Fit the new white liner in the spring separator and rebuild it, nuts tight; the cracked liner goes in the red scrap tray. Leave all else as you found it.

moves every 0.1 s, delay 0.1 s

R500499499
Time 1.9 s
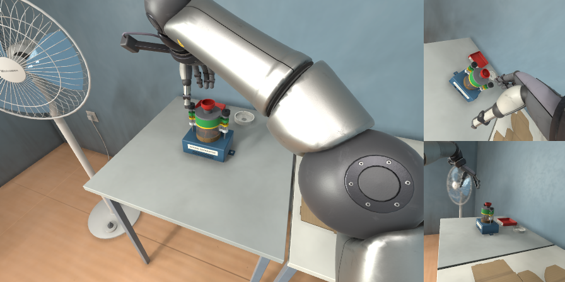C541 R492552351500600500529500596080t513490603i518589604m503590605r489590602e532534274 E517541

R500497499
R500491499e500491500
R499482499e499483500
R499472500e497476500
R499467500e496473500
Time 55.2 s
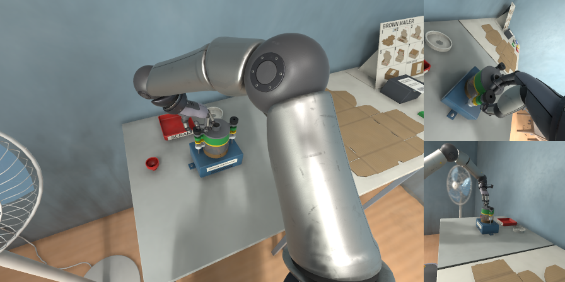C548 R491601351499600500598501522033t513517604i520562605m505562605r492534555e521530299 E478548

hold
hold
hold
Rt500505500i500497500m500495500
hold
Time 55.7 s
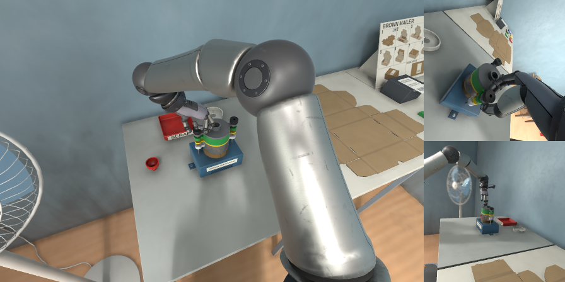C548 R491601351499600500599501512033t513517604i520562605m505562605r492534555e519531300 E478548

Ri500497500
Rt500504500i500497500m500495500
Rt500499500i500497500m500495500
Ri500497500
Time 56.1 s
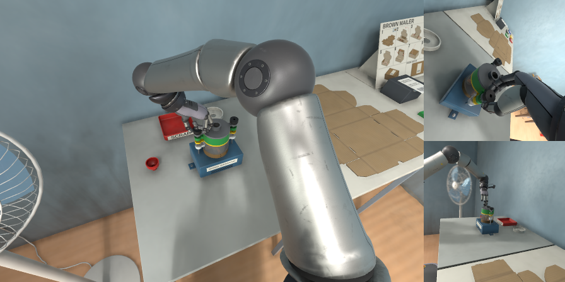C548 R490601351499600500599501512024t513521604i520558605m505557605r492534555e519531300 E478548

Ri500497501m500501500
R499499499i500497501
Ri500496500
Rt500504499i500498499m500497499
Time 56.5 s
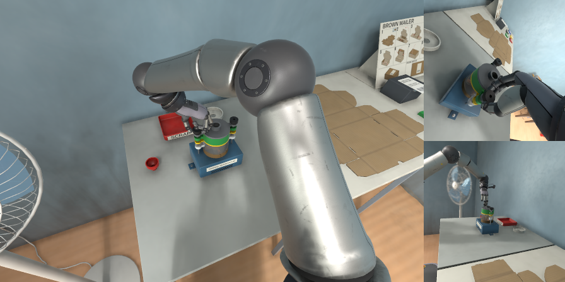C548 R491601351499600500599501512024t513519604i520556606m505556606r492534555e519531300 E478548

Rt501511498i499495498m500494498r500500498
Rt501510498
R499499499500487499500r500500497e508496499
R499499500500465499500t501510497i499494498m500494498
R499498500500444499500t500512497i499493498m500493498r500500498e534479490
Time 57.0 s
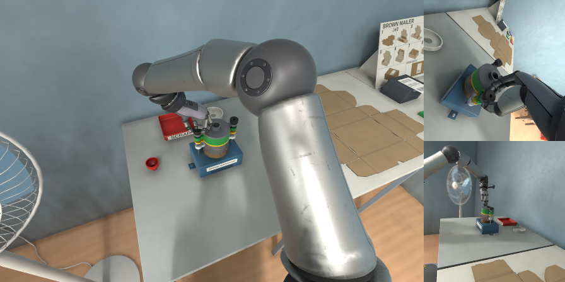C548 R490601351500600500598500519020t513522604i520555605m505555605r492534553e520531300 E478548

R499498499500432499500r500500498
R499498499500426500500t501514496i500493498r500500498e555482489
R499498499500425500500t501516496i499492498m500493497r500500498
R499498498500426500500t501518495m500492497r500500498e567500494
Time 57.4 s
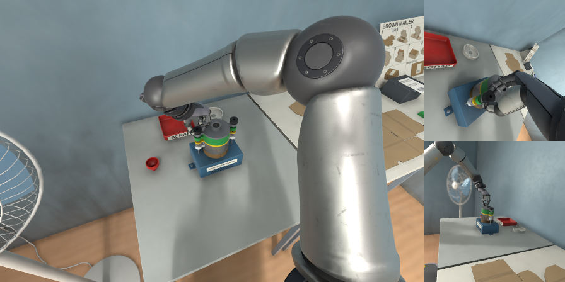C548 R491601352500600500560500580020t513521604i520554605m505554605r492534550e532524297 E478548

R499499498500430500500t501519494i499491497m500491496r500501498
R499499498500436500500r500501498
R499499498500442500500t501515496i499492498m500493497e554523501
R499498499501446500500t501517495i498491497m500492496r500501499
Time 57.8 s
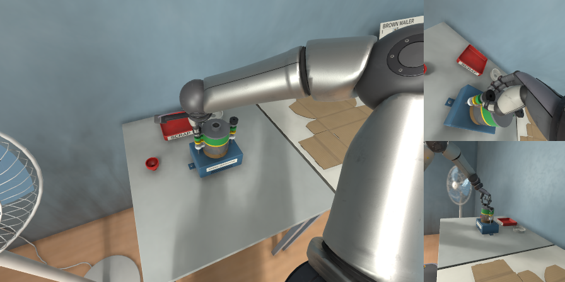C548 R490601351500600499488501599019t513522604i520554605m505554605r492535548e552525295 E478548

R499498499501449500500t501515496i498492498m500492497
R499498499501450500500t501516495i499491497m500491496
R499499499501450500500t501514496m500492497
R500499499500450500500t500511497i499493498m500493497
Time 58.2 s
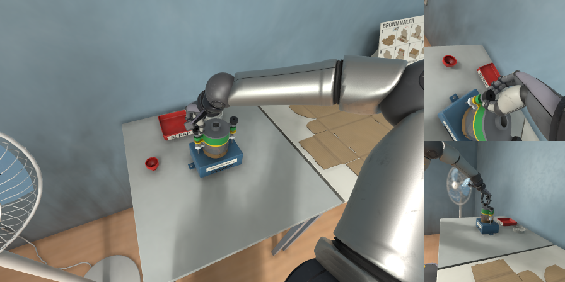C548 R490600351501600499436501577019t513522604i520554605m505554605r492536547e566534296 E478548

R500499499500450500500
R500499499500450500500t501512497
R500499499501449501500
R500499499500446501500
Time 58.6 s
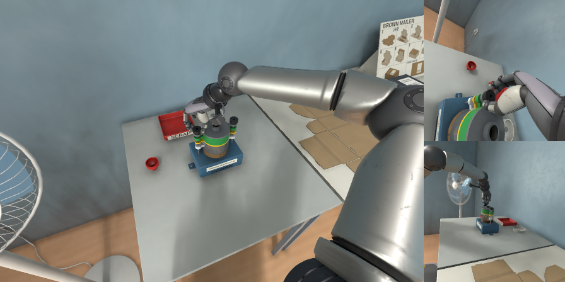C548 R490600351501600499403501526020t513522604i520554605m505554605r492536547e570548302 E478548

R500499499500439501500e473524524
R500499499500433500500t500513497
R500499499500428501500t500515496i499491497m500492497
R499499498500438501500t500516495i499490497m500491497
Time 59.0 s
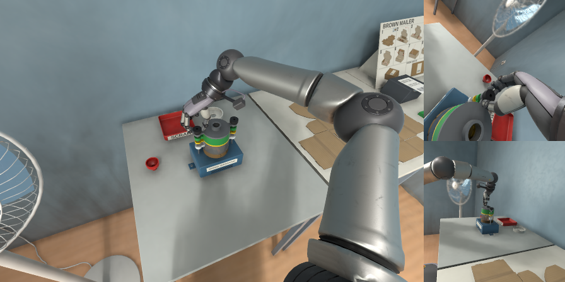C548 R490601352502600500406501467020t513523604i520555605m505555605r492536547e564553308 E478548

R499499498500459501500t500517495i498489497m499490496
R499498498500479501500t500514496i498491498m499491497
Rt500511497i498493498m500493497
hold
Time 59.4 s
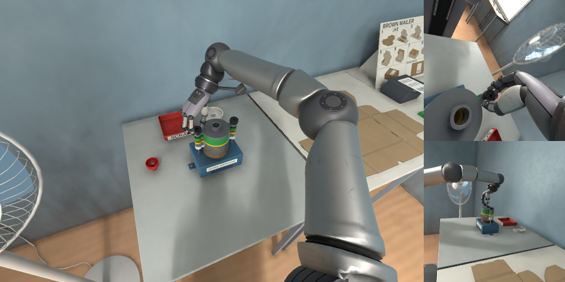C548 R490600351500600500430500429019t513523604i520555606m504554605r492536547e551556313 E478548

hold
R500499499
R500499499500501500500t500509498i500495499m500495499
R500499499500504500500t500503499i500498499m500498499
R500499499500510499500t500499500i500501500m500501500
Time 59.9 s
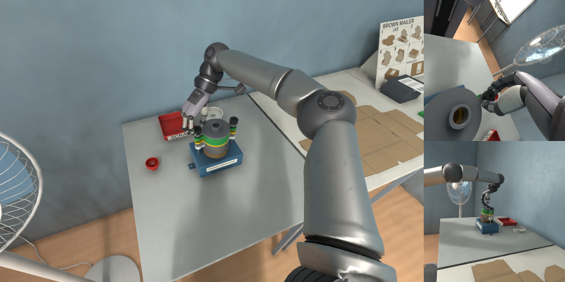C548 R490601351500600500430500428020t513522604i520555605m505554605r492536547e550556313 E478548

R500499499500529499500t500498500i499502500m500502500
R500499499501549499500t500497500i499503500m500503500e544494484
R500499499501562500500t500496500i500504500m500504500
R500498498501565501500i500505500m500506500r500499504
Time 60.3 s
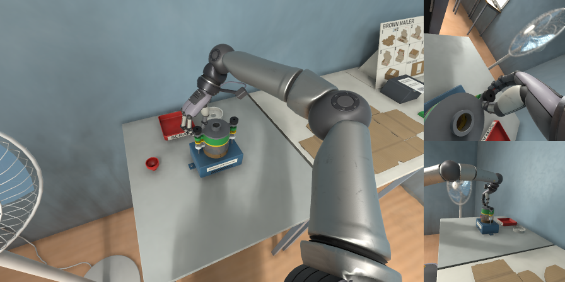C548 R490601351502600500414501448025t513520604i520558606m505557605r492536547e557555311 E478548

R499498498500560502500m500504500r500498505
R498498498500555502500i500502500r500498505
R498498499500552502500r500499504e515477481
R498498499500551501500r500500503
